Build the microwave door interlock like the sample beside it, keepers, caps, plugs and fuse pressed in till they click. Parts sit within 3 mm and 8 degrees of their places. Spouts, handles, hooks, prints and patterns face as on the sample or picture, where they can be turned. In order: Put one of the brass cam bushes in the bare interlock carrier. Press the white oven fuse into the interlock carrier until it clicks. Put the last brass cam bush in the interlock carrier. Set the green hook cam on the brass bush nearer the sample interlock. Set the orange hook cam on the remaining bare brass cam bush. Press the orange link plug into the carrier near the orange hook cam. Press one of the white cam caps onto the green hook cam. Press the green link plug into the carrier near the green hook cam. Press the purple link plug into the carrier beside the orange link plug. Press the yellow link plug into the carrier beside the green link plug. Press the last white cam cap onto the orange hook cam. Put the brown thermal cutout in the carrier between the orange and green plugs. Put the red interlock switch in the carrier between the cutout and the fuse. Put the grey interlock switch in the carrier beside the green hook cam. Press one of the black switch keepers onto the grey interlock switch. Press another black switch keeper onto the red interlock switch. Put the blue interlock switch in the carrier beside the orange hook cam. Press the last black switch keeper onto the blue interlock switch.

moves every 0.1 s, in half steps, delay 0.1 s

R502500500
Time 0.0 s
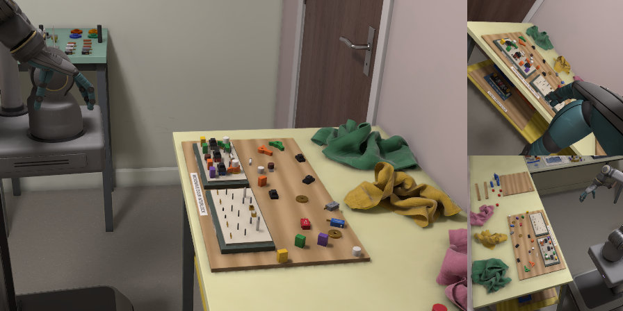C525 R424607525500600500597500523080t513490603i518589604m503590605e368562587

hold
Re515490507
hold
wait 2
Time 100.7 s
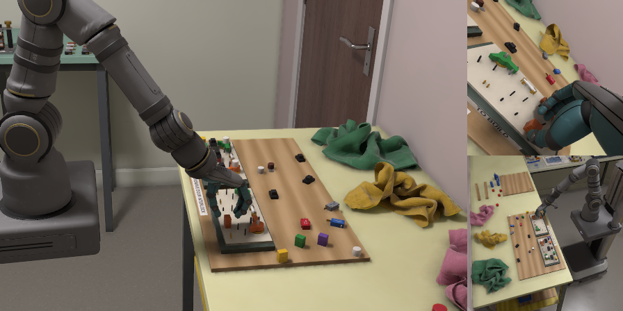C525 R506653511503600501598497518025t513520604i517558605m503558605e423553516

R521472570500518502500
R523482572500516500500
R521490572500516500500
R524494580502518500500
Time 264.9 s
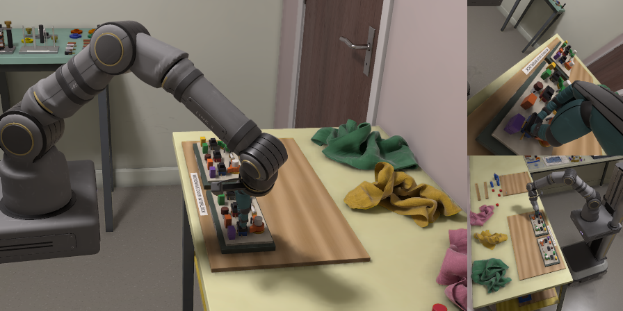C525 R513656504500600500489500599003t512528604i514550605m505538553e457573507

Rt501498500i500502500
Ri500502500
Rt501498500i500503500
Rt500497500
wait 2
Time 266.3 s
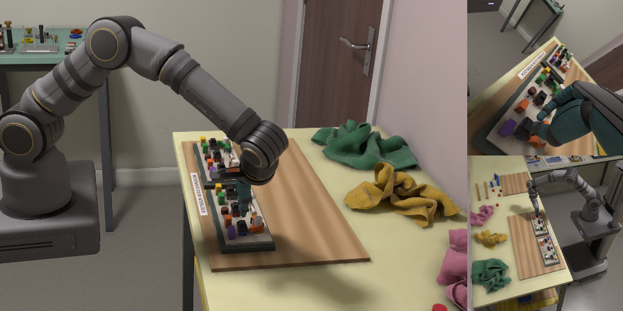C525 R513650504500600500489500599005t513527603i514552605m505536561e455571507

hold
hold
R500476500t500495500i499505500
R500450500t500490500i499511500
R500418498t500485500i500515500e479480510
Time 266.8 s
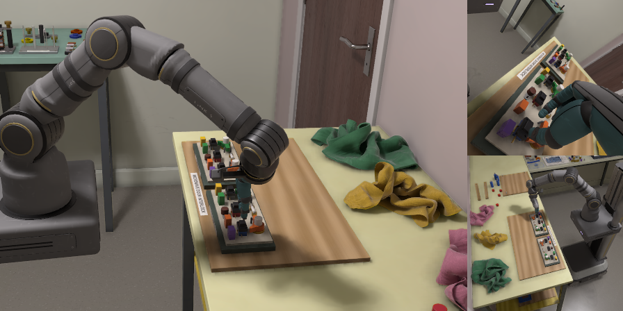C525 R513648504500600500489500599013t513521604i513557606m505537562e454570508

R500396498t500482500i500517500
R498380500t500481500i500518500
R496374500t500481499i500517498
R490382501t500486499i500513498
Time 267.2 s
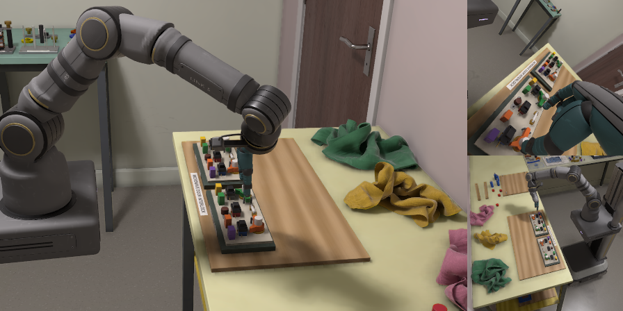C525 R513630504500600500489500599045t513500605i513579606m505537562e449566509

R482400502
R472434503
R464466504
R472488503
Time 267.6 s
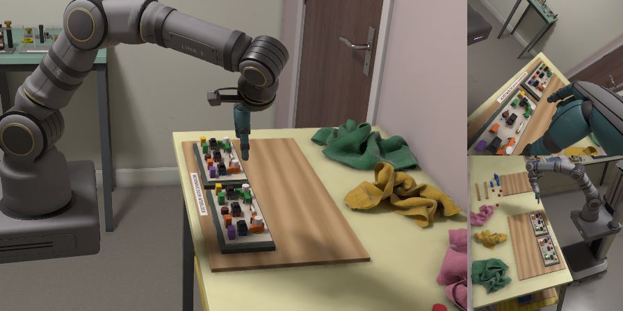C525 R510614504500600500489500599060t513490603i513589604m505537562e444562510

hold
hold
hold
hold
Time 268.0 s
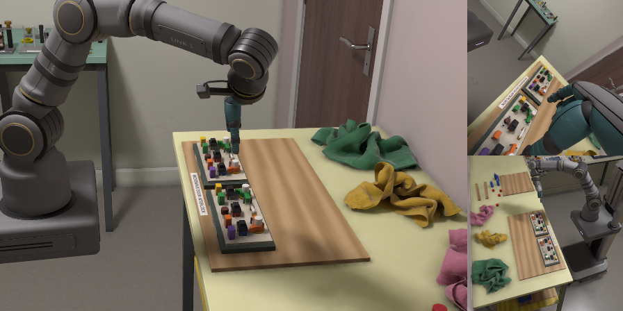C525 R507613504500600500489500599060t512490603i513589604m505537562e442561510

R500500500
hold
hold
hold
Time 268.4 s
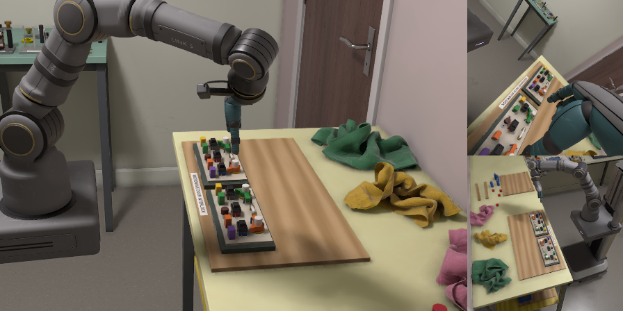C525 R507613504500600500489500599060t512490603i513589604m505537562e442561510

hold
hold
hold
hold
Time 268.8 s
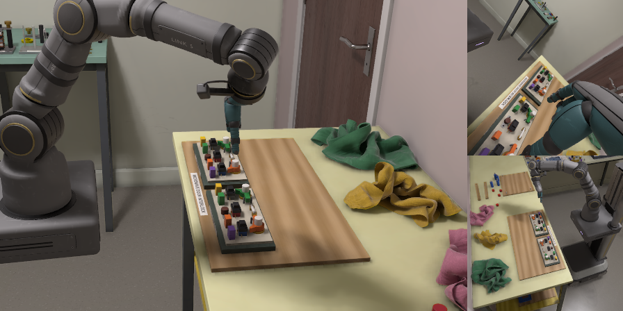C525 R507613504500600500489500599060t512490603i513589604m505537562e442561510

done
